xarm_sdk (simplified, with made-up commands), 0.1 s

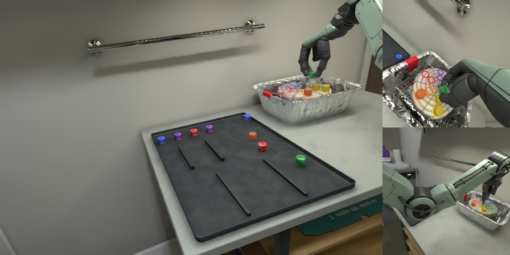R 777 14 157, -1 0 -100, 86 50 -1, 18, tips 20 38 148, 31 76 150, 8 75 150, -14 52 69. Camera -122 405 386, 91 7 -41, 3 -99 -10
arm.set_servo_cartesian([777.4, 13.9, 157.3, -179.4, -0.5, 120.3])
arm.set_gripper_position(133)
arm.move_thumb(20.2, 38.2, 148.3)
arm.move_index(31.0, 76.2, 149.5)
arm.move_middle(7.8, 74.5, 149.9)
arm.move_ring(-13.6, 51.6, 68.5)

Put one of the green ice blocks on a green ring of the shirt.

arm.set_servo_cartesian([808.4, -3.8, 148.0, -180.0, -0.3, 123.5])
arm.set_gripper_position(26)
arm.move_thumb(20.6, 43.3, 147.2)
arm.move_index(30.6, 73.8, 148.9)
arm.move_middle(7.8, 71.6, 148.9)
arm.move_ring(-13.6, 51.6, 68.6)
